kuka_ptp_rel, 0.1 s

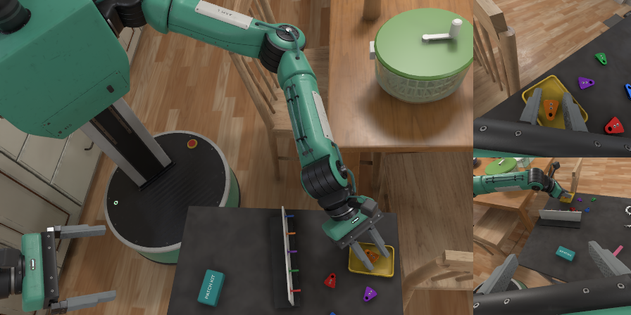R joints 60 32 -27 104 -94 88 -16, 618 -122 285, 24 74 -62, 95 -32 0, 110. L joints 64 35 -65 70 41 -50 -143, 863 282 22, 73 -4 -68, -6 -100 0, 32. Torso joints 549. Camera 994 66 885, -52 15 -84, 59 77 -23

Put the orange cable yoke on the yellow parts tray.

L: PTP_REL {A1 0.22, A2 0.23, A3 0.08, A4 0.57, A5 0.11, A6 -0.51, A7 0.10}
L: GRIP(31.0)
